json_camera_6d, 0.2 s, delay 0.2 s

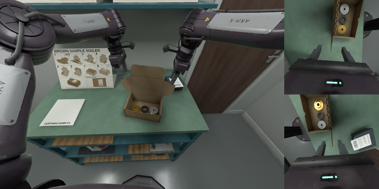R 165 -83 564, -17 68 72, 20 -69 70, 40. L -109 -124 604, 17 73 66, -20 69 -70, 68. Base. Head 6 46. Camera 576, 0 -69 -72
{"right": {"position": [0.165, -0.083, 0.564], "rotation": [-0.965, -0.263, 0.022, 0.203, -0.686, 0.698], "gripper": 0.040}, "left": {"position": [-0.109, -0.124, 0.604], "rotation": [0.965, 0.015, -0.261, -0.200, 0.685, -0.701], "gripper": 0.068}, "base": [0.000, 0.000, 0.000], "head": [0.099, 0.801]}

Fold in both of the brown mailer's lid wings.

{"right": {"position": [0.159, -0.060, 0.589], "rotation": [-0.963, -0.269, 0.026, 0.209, -0.682, 0.701], "gripper": 0.036}, "left": {"position": [-0.103, -0.100, 0.628], "rotation": [0.964, 0.017, -0.265, -0.205, 0.679, -0.705], "gripper": 0.038}, "base": [0.000, 0.000, 0.000], "head": [0.099, 0.801]}
